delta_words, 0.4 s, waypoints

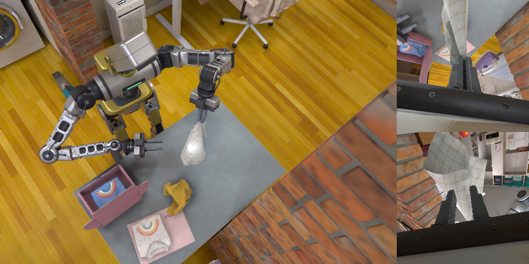R -70 1376 563, 100 0 7, -7 0 100, 24. L 107 1123 579, -5 90 -43, 85 -19 -49, 3. Base. Camera 1546, 8 90 42, 100 -8 0

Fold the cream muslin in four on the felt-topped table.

R down 1 L right 0 cw 1 open 3 B500500500
